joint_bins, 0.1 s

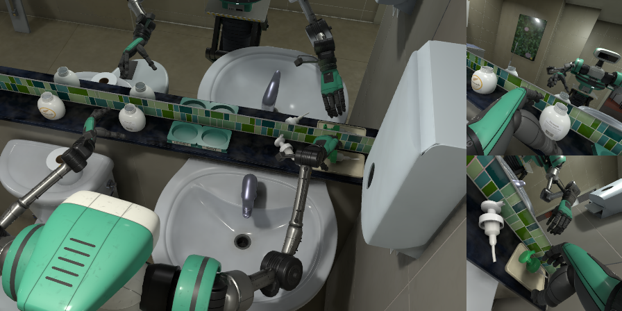R joints 44 37 -3 85 15 -75 -9, 623 -487 1088, 17 -43 -89, 98 -3 20, 62, tips 15 9 124, 21 86 125, 4 86 125, -12 87 122, -28 89 109. L joints 25 56 -24 115 9 -42 115, 606 251 1097, 70 -55 -45, -69 -69 -23, 96, tips 15 12 123, 21 -106 124, 4 -106 125, -13 -107 122, -28 -104 102. Torso joints 314. Base. Camera -324 -346 2310, 58 11 -80, 20 -98 1

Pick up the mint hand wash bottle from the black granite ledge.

134 125 121 124 121 130 128 171 128 128 128 128 128 128 128 128 128 128 128 128 128 128 128 119 113 136 122 107 133 140 255 128 128 128 128 128 128 128 128 128 128 128 128 128 128 128 128 128 128 128
